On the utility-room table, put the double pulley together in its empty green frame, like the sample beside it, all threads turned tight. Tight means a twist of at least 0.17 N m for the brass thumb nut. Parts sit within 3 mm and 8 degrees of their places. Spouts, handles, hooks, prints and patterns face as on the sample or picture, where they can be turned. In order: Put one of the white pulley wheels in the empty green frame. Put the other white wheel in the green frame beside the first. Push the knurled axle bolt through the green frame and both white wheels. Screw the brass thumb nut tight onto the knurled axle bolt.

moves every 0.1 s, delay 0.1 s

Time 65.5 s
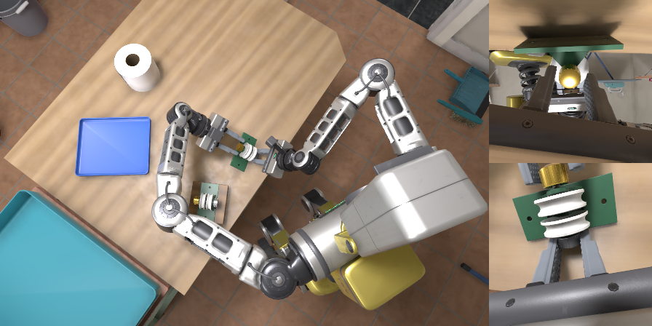C578 R511754306437574524537501593023e591693345 L500743311579554470543486589035e457697257

L500500500458471515500
L500500500458471515500
L500500500458472515500
L500500500458472515500
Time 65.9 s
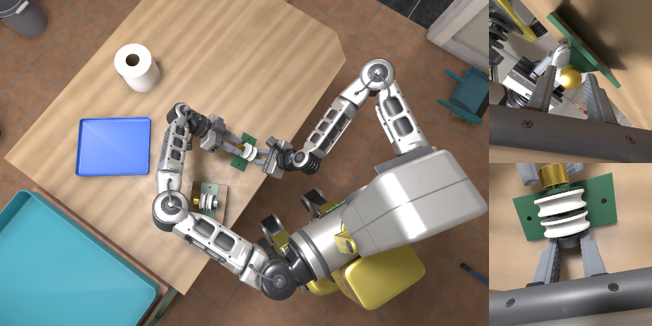C578 R511754306437573525537501593023e591693345 L500744311579554471498550586035e458693257

L500500500458471516500
L500500500458471516500
L500500500459472515500e507485508
L500500500463475513500
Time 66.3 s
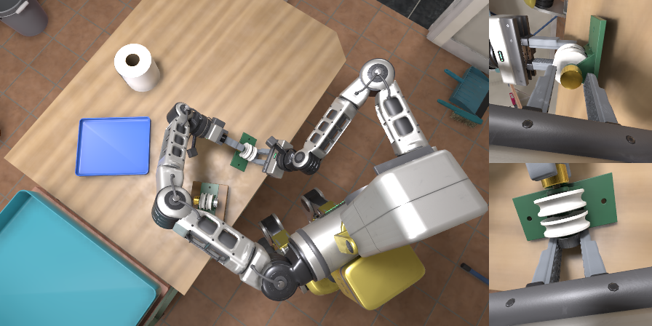C578 R511754306437573524537501593023e591693345 L500744311579554471454583530035e460687259

L500499500470479511500
L500500500482488506500
hold
hold
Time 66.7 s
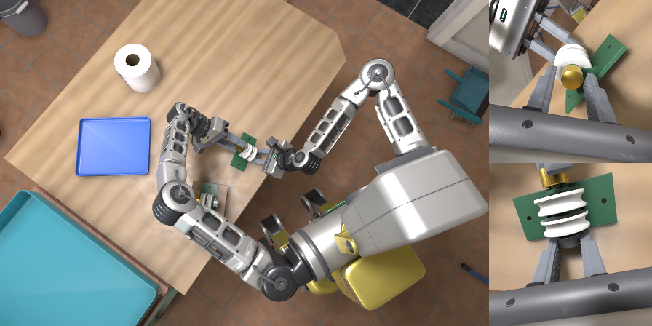C578 R511754306437573525537501593023e591693345 L500743311579554471441579486035e462683262

hold
L500500499507504498465
L500500500515510495500
L500499500526518491500
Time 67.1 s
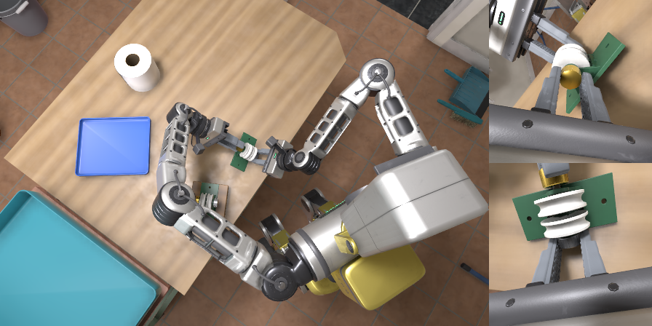C578 R511754306437573524537501593024e591693345 L500744311579554471442582495024e462683261

L500500500536525487500
L500500500541528485500
L500500500543529485500
L500500500543529485500
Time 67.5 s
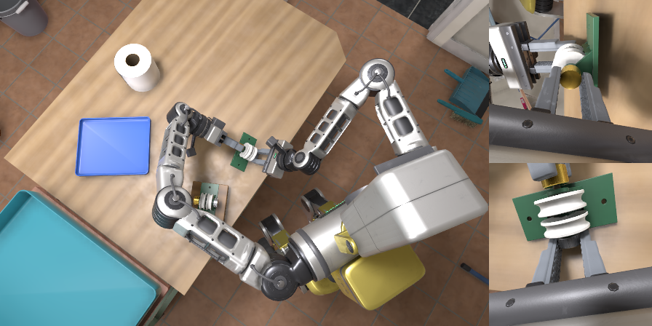C578 R511754306436573525537501593024e591693345 L500743311579554470469577557024e460688260

L500500500543528485500
L500500500543528485500
L500500500543528485500
L500501501543528485500
